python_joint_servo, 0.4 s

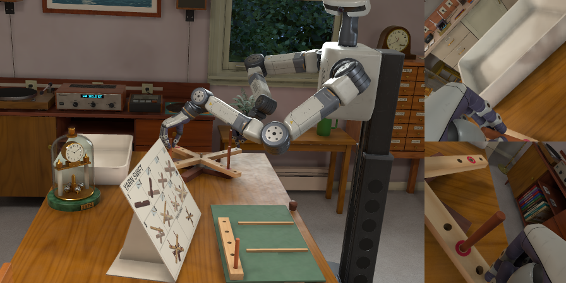R joints 79 27 -113 121 -143 95 -50, 440 -98 73, 0 0 -100, 90 -44 0, 0, tips 21 44 81, 17 47 124, 7 44 75, -10 40 66, -23 38 60. L joints 49 17 -37 78 18 -76 30, 709 154 144, 5 3 -100, -100 0 -5, 2, tips 15 -37 124, 21 -54 125, 4 -55 125, -12 -49 122, -28 -51 109. Torso joints 743. Base. Camera 509 1983 747, 2 -95 -30, -100 -4 5
right.servo_j([1.378, 0.476, -1.977, 2.116, -2.502, 1.663, -0.878])
right.gripper.move(0.000)
right.move_thumb(0.021, 0.044, 0.081)
right.move_index(0.017, 0.047, 0.124)
right.move_middle(0.007, 0.044, 0.075)
right.move_ring(-0.010, 0.040, 0.066)
right.move_little(-0.023, 0.038, 0.060)
left.servo_j([0.850, 0.299, -0.643, 1.360, 0.313, -1.331, 0.529])
left.gripper.move(0.002)
left.move_thumb(0.015, -0.037, 0.124)
left.move_index(0.021, -0.054, 0.125)
left.move_middle(0.004, -0.055, 0.125)
left.move_ring(-0.012, -0.049, 0.122)
left.move_little(-0.028, -0.051, 0.109)
torso.move(0.743)
base.move(0.000, 0.000, 0.000)

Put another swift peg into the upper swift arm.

right.servo_j([1.374, 0.474, -1.980, 2.111, -2.506, 1.660, -0.878])
right.move_thumb(0.021, 0.044, 0.080)
right.move_index(0.017, 0.048, 0.125)
right.move_middle(0.007, 0.044, 0.074)
right.move_little(-0.022, 0.038, 0.060)
left.servo_j([0.840, 0.300, -0.643, 1.348, 0.310, -1.310, 0.527])
left.gripper.move(0.000)
left.move_thumb(0.015, -0.046, 0.122)
left.move_index(0.020, -0.048, 0.123)
left.move_middle(0.004, -0.051, 0.124)
